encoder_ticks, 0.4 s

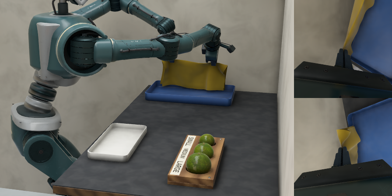R joints 87 0 -78 34 -83 55 -116, 701 58 146, 39 56 -73, -43 -60 -68, 2. L joints 115 18 -119 92 81 -90 34, 548 169 150, 37 50 -78, -45 -64 -62, 2. Torso joints 317. Base. Camera -334 -1822 606, 34 90 -28, 93 -36 0
3040,2046,1156,2435,1104,2670,724,2,3354,2254,689,3092,2966,1028,2434,2,317,0,0,2048

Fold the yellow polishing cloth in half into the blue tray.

2986,2169,1113,2631,1058,2619,806,2,3300,2200,676,3113,2950,1043,2532,1,317,0,0,2048
